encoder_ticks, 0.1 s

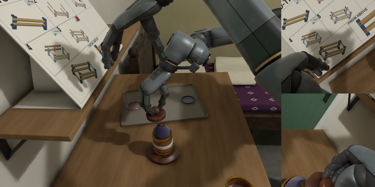R joints 72 27 -60 105 48 -82 56, 545 130 188, 0 0 -100, 86 51 0, 15, tips 16 33 122, 25 64 124, 6 64 124, -14 60 121. L joints 73 77 -27 110 82 -101 45, 557 266 431, 0 0 -100, -100 0 0, 96, tips 17 13 122, 29 -106 123, 6 -107 125, -18 -107 121. Torso joints 590. Camera 452 714 617, 20 -83 -53, -98 -16 -11
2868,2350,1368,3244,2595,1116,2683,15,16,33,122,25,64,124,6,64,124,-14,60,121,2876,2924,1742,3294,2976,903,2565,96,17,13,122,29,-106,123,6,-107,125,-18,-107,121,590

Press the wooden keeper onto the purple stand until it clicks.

2874,2328,1359,3246,2588,1117,2696,1,22,58,112,23,46,118,6,54,120,-14,60,121,2877,2924,1741,3294,2975,903,2566,96,17,13,122,29,-106,123,6,-107,125,-18,-107,121,590
